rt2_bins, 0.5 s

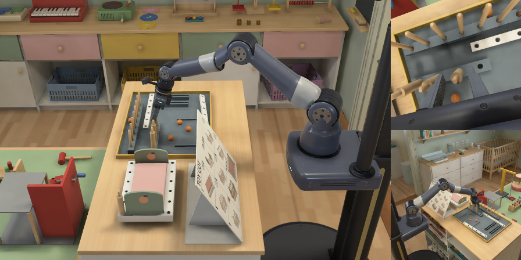R 707 -240 116, 34 0 -94, -2 -100 0, 40. Base. Camera 509 1391 1196, 1 -81 -58, -100 0 -2

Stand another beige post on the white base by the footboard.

0 129 128 111 128 128 128 163 128 128 128
